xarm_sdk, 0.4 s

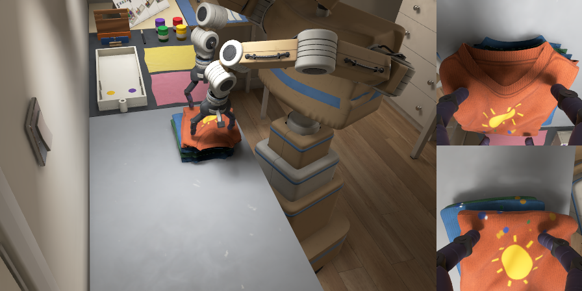R 357 -163 873, 0 0 -100, -89 45 0, 73, tips 0 -45 146, 0 44 146. L 416 -29 872, -10 -27 -96, 94 -34 0, 104, tips 0 61 146, 0 -60 147. Base. Camera 946 727 1584, -45 -61 -65, -82 57 4
right.set_servo_cartesian([357.2, -163.2, 872.6, 179.8, 0.0, -116.9])
right.set_gripper_position(489)
right.move_thumb(0.0, -45.0, 146.1)
right.move_index(0.0, 44.2, 146.5)
left.set_servo_cartesian([415.9, -28.5, 872.1, 179.9, 16.9, 70.0])
left.set_gripper_position(699)
left.move_thumb(0.0, 60.7, 146.4)
left.move_index(0.0, -59.6, 146.6)
base.move(0.0, 0.0, 0.0)

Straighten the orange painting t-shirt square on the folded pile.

right.set_servo_cartesian([357.1, -163.0, 863.1, 179.8, 0.0, -116.9])
right.set_gripper_position(493)
right.move_thumb(0.0, -44.6, 146.1)
right.move_index(0.0, 44.6, 146.5)
left.set_servo_cartesian([416.1, -28.8, 860.8, 179.9, 16.9, 70.0])
left.set_gripper_position(702)
left.move_thumb(0.0, 60.9, 146.3)
left.move_index(0.0, -60.0, 146.6)
